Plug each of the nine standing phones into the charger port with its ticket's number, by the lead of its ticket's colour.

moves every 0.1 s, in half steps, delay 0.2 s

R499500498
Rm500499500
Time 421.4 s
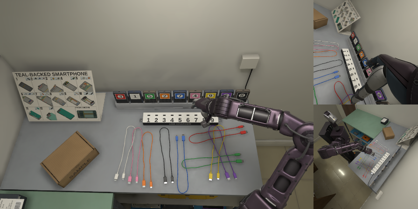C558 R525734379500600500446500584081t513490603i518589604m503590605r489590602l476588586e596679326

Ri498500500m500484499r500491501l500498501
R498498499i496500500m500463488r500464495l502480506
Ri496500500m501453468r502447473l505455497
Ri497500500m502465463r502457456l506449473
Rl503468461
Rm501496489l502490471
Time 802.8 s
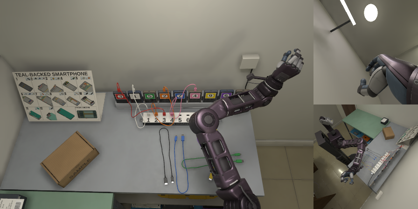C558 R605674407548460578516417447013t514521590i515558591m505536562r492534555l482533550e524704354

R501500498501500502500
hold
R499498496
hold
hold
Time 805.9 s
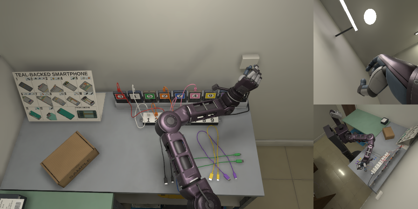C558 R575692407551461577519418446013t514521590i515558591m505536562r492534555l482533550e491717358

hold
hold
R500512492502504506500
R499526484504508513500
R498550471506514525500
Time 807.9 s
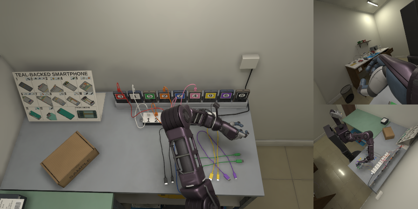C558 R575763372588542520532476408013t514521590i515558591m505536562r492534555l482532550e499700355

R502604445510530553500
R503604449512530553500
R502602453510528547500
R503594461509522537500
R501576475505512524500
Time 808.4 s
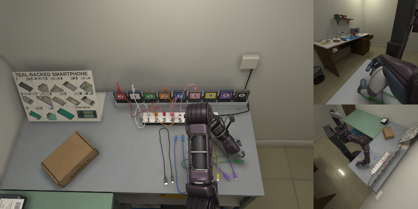C558 R575790359565576505513496401013t514521590i515558591m505536562r492534555l482532550e520700358

R498552488
R497528497
hold
hold
hold
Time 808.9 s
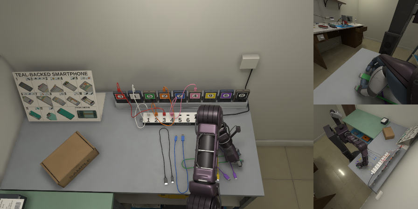C558 R575805355554584503506500400013t514521590i515558591m505536562r492534555l482532550e530708361

hold
R493508490500504500500
R488518483
R488520483500506500500
R494516487500506500500
R497510490500508500500
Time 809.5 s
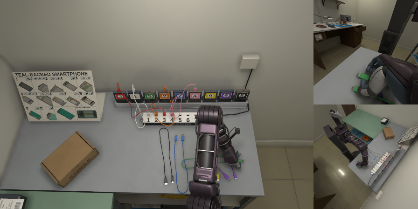C558 R574806354554584502504500400013t514521590i515558591m505536562r492534555l482532550e530709361

R500504492500508500500
R500500492500508500500
R499500490500508500500
R499500490500508500500
R499500490500508500500t500501500
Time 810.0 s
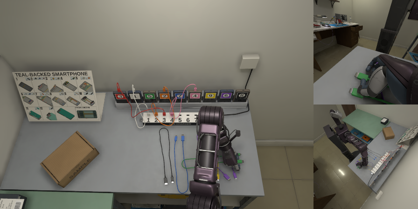C558 R574809351554584499498500400013t515521590i515558591m505536562r492534555l482532550e532711361

R499500490499510498500
R500500492499508498500t499501501
R500506494500506500500
R499512496
R499512498
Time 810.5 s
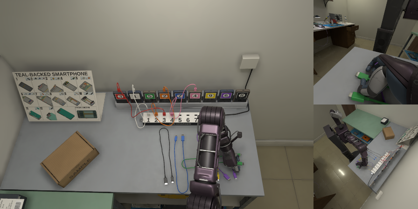C558 R574809349555584495491500400013t515522591i515558591m505536562r492534555l482532550e533712361

hold
hold
Rt498499500
hold
Rt499504500i500496500
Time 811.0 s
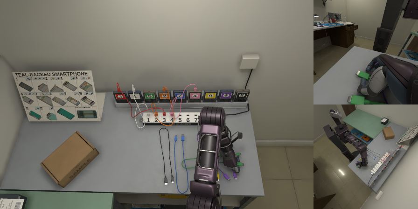C558 R574810349554584494490500401012t515522590i515558591m505536562r492534555l482532550e533712362

hold
Rt500504500i500496500
Ri500496500
Ri500496500
Rt499497501i500498501
Rt500503499i501496499m500500499l500500499
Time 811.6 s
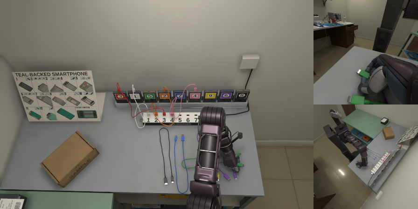C558 R574810349554584494490500401006t515526590i515553591m505536562r492534555l482532550e533713362

Rt500508497i502492496m500500497r500500498l500500498
Rt500513494i502488493l501500498
Rt501512495m500500497r500500497l501500498
R498502501i502489494m500500497l501500498
R498496501
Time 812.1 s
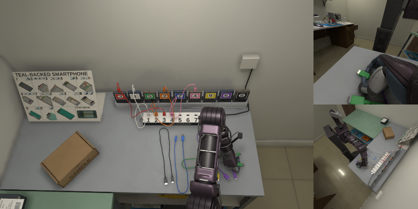C558 R574810349554584494490499401005t515526590i515551591m506536560r491534554l482533549e533713362

R498486501t500512494i502488494m500500497r500500498l500500498
R500476500r500500498l500500498
R499470498t500509496i502491496m500500497r500500498
R499468496t500505498i501494498r500500498l500501498
R498476499i501494497m500501498r500501498e486482496
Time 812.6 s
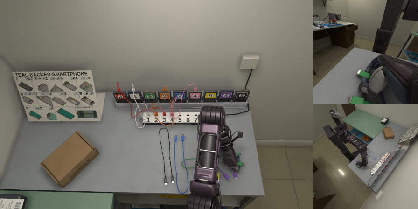C558 R574807349554584495490500400005t515527590i515551592m506536555r492533551l482533546e533711361

R499486498r500501498
Rm500501499l500501499
hold
R498500499
Rr500501499l500501499
R499498498
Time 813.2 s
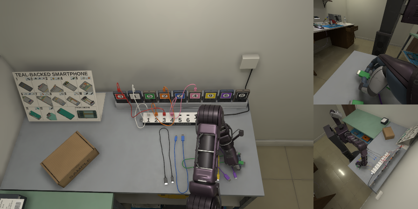C558 R574803349554584495490500401005t515526590i515551592m506538553r492534548l482534543e531707360

R503486489
R507470475
R514446456r500501499
R519428440501500496500
R518410436498500486500
R513398441497502476500t500506497
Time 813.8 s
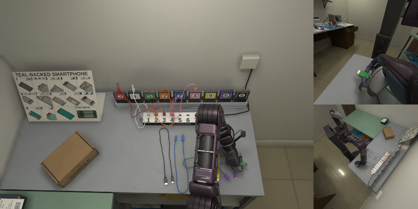C558 R575798345554584495490500400005t515526590i515551592m506538553r492535547l482535542e530702358

R508394451496502466500t501508496i502493496
R507394454496500459500t501509496i502491496
R506396458496500459500t501510496i502490495
R505402461495500462500t501511495i501489494
R503424470495500470500t502513494i502488493
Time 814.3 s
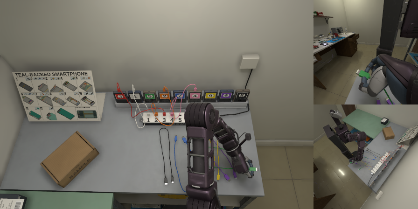C558 R579774332570571493490500401005t515526590i516551592m506538553r492536546l482535542e517687351

R504448478497500478500i502488493
R503474489498502488500
R500490494t502509496i497492495
Rt501505497i500494497
hold
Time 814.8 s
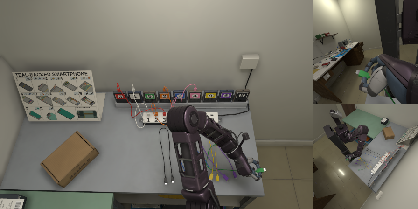C558 R581757325584554492490500400005t514527590i517551592m506538553r492536546l482535542e505684346

hold
R499486496
R498468492
R496448489
R495434485
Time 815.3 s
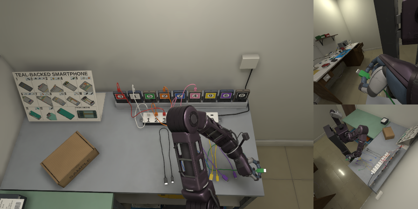C558 R581756325584553491489500401006t515526590i515550592m506538553r492536546l482535542e505684346

R495428483
R495426483
R495426485t500507497i501494497
R496428487t501509497i502492496
R496442489t501510496i502491495
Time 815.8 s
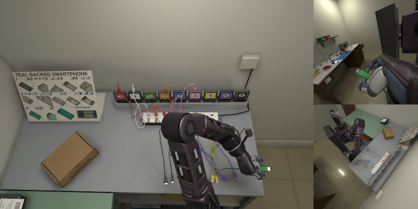C558 R580741322584553491489500401006t515526590i515550592m506538553r492536546l482535542e501673333

R497454490t501511495i502490494
R498476492t501512494i501489493
R499490496t501508496i501492496
Rt501506498i501495498
hold
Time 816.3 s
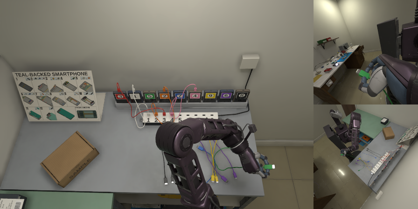C558 R579728320584553491489500401005t515526590i515550591m506538553r492536546l482535542e498667322

hold
hold
hold
hold
hold
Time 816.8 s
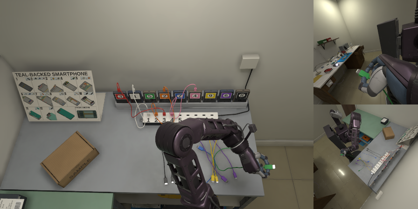C558 R580728320584553491489500401005t515526590i515551592m506538553r492536546l482535542e498667322

hold
B500500501
B502500509
B506501523
B511501539
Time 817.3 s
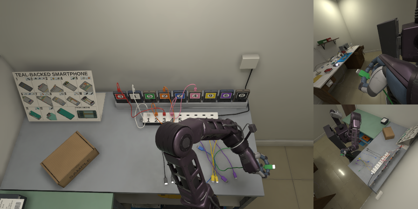C558 R579728320584553491490500401005t515526590i515551592m506538553r492536546l482535542e498667322

B514502553
B517502564
B519503571
B520503572
B519503571
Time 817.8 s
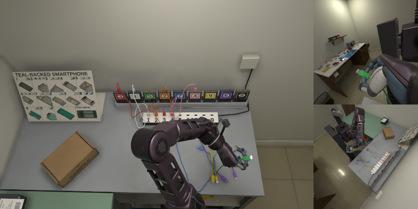C558 R559728329585553506507500400005t515526590i515551592m506538553r492536546l482535542e481667318

B517502565
B514502555
B511501541
B507501525
hold
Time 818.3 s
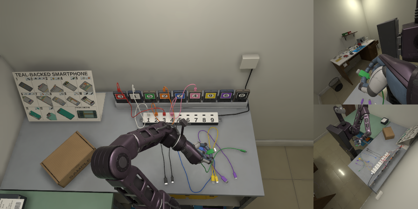C558 R529728335581553525530500405005t515526590i515551592m506538553r492536546l482535542e455667306

hold
hold
hold
hold
hold
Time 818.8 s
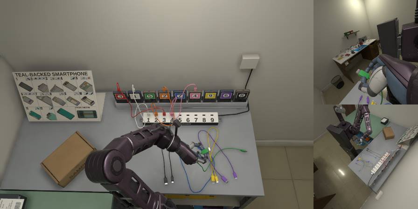C558 R526728335580553528533500405005t515526590i515551592m506538553r492536546l482535542e450667303

R503496510503496495500
R510492524507492488500
R517486549510484478500
R523480568514476471500
R531472589516468464500t500507497i501494497
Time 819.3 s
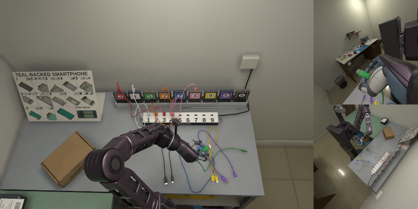C558 R527727339582548531536500407005t515526590i515551592m506538553r492536546l482535542e449668305

R538466603517462459500t500508496i501493496
R545462612512458459500t500509496i502492496
R552458614505454461500t501510495i502490495
R564448608496456466500t501512494i502489494
R576438592487462471500t501513493i502488493
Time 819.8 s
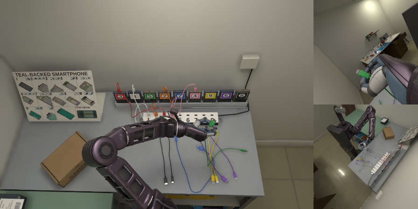C558 R536718364579517559560495420005t515526590i515551592m506538553r492536546l482535542e440682319

R592424553481476481500t501513494e537566581
R598412512481492491500
R591402470485510500500
R574396440493520504500e550576566
R549392420502528506500e553586565
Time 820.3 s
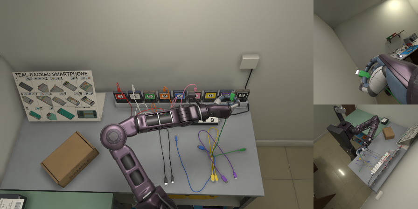C558 R556701379568514572573476436005t514527590i517551592m506538553r492536546l482535542e445698339

R530398407511534507500
R514400395517536509500
R501406393522536510500
R488416399523532508500
R481428410523528506500t503512494
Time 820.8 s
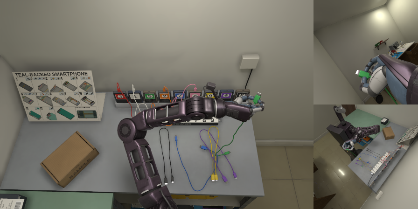C558 R566677358582516555557484419005t514527590i517551592m506538553r492536546l482535542e459711351

R481444431520522502500
R485462450513516502500
R492482473
R497492490502504499500
hold
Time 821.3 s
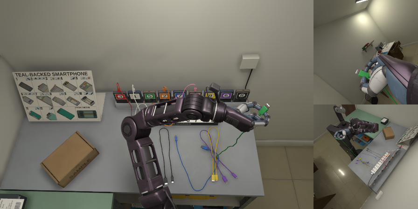C558 R563663341591513540540499409005t514527590i517551592m506538553r492536546l482535542e463704350

hold
hold
Rt503513494
hold
hold
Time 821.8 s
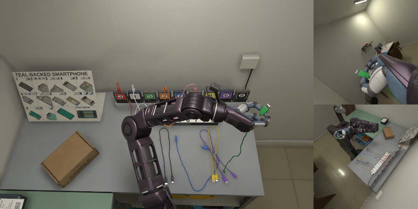C558 R563663341591512539540500408005t515527590i517551592m506538553r492536546l482535542e464704350

hold
hold
hold
hold
hold
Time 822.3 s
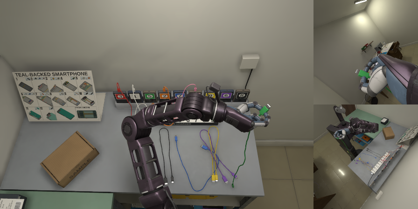C558 R563663341591512539540499408005t515527590i517551592m506538553r492536546l482535542e464704350

hold
hold
hold
hold
hold
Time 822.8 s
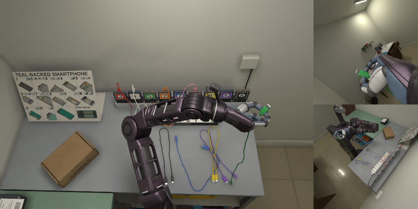C558 R563663341591512539540499408005t515527590i517551592m506538553r492536546l482535542e464704350

hold
hold
Rt503513493
hold
hold
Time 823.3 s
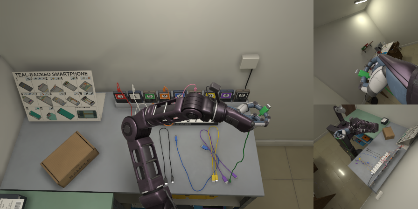C558 R563663341591512539540499408005t515527590i517551592m506538553r492536546l482535542e464704350

hold
hold
hold
hold
hold
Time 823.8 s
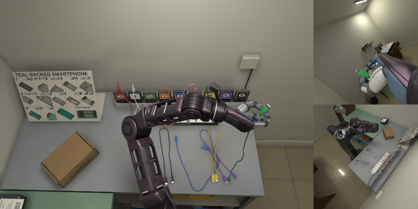C558 R563663341591512539540499408005t516527590i517551592m506538553r492536546l482535542e464704350

hold
hold
hold
hold
hold
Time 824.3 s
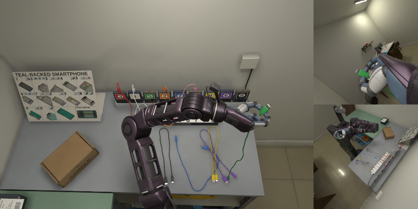C558 R563663341591512539540499408005t516527590i517551592m506538553r492536546l482535542e464704350

hold
hold
hold
hold
hold
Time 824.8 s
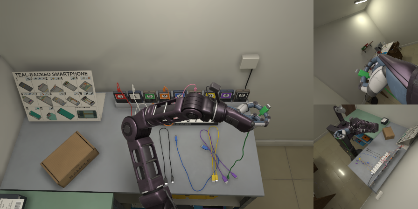C558 R563663341591512539540499408005t516527590i517551592m506538553r492536546l482535542e464704350

hold
Rt503513494
hold
hold
hold
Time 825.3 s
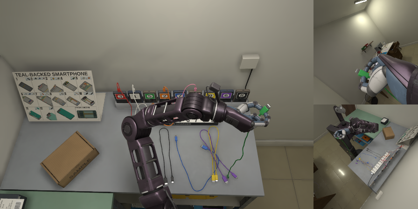C558 R563663341591512539540499408005t516527590i517551592m506538553r492536546l482535542e464704350

hold
R482500497502494499500
R466500498502490499500
R437500498500482500500
R416500499500476500500e441522485
R398502500500470500500
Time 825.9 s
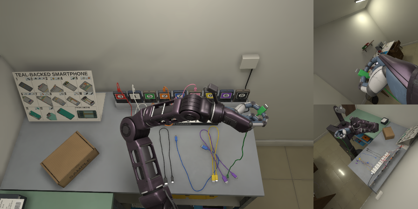C558 R560663341590512542543500409005t517527590i517551592m506538553r492536546l482535542e461705350

R392502502501468502500
R390502502501466502500
R389502501501466502500e417518448
R390502502500466500500e423524446
R390502502498466501500e429526445
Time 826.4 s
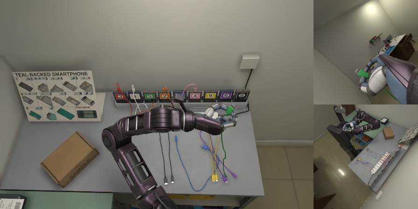C558 R537664343578512562562500422005t517527590i517551592m506538553r492536546l482535542e443709342

R390502504498466501500
R392502502501468502500
R392502502501468502500
R394502501500468500500e453528443
R392502504500466500500e451524427
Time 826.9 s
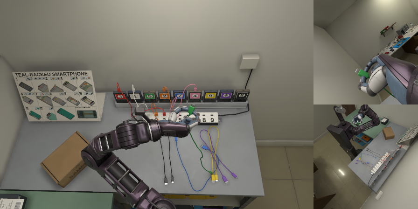C558 R509665345557512581582500442005t517527590i517551592m506538553r492536546l482535542e426715328

R392502504500466500500e450520413
R394502503500466500500t503511494i500490494e452514398
R394502501500468500500t501507497i499493497e459514395
R400502501500468500500t500506497i498494497e471510404
R409502503498472501500e478512415
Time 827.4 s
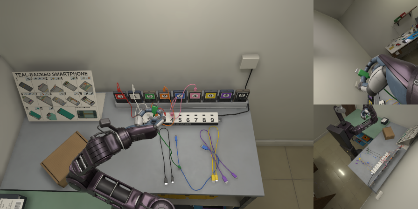C558 R482666347533512594594500467005t517527590i517551592m506538553r492536546l482535542e413721309

R430500503498478501500i501495498e487502431
R452500500500484500500e493504456
R477500499e497502478
Re500500492
hold
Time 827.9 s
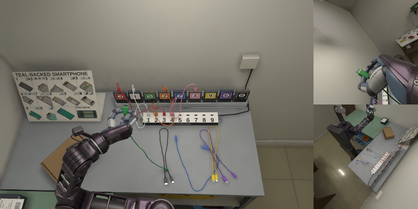C558 R461666348513512598599499487005t517526590i515551592m506538553r492536546l482535542e408723291

hold
hold
hold
R503498497
R505498496
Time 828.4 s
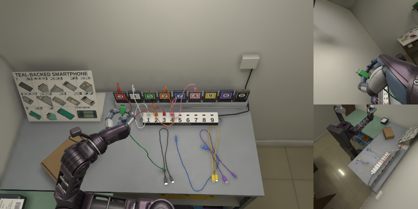C558 R459666348511512599599500488005t517526590i515551592m506538553r492536546l482535542e408723289

hold
hold
hold
hold
hold
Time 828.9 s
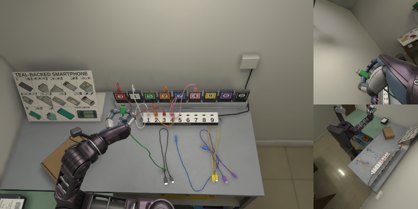C558 R460666348512512599599499488005t517526590i515551592m506538553r492536546l482535542e408723289

hold
Rt500506498i501494497
hold
hold
hold
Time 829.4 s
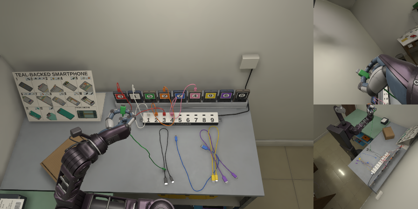C558 R460666348512512599599499488005t517526590i515551592m506538553r492536546l482535542e408723289

R500500500
R489502505
R472504513
R448506522e498512494
R426508533e498514494
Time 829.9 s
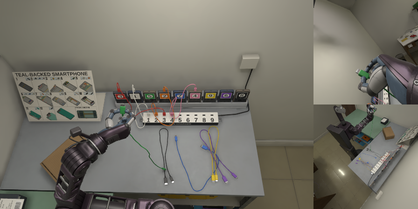C558 R459666348512512599599500488005t516526590i516551592m506538553r492536546l482535542e408724290

R414518541e498518494
R417530542t500506497e498524501
R449560537t500508496i501493496
R487588525t500509496i501492496
R514606519t500508496i501493496
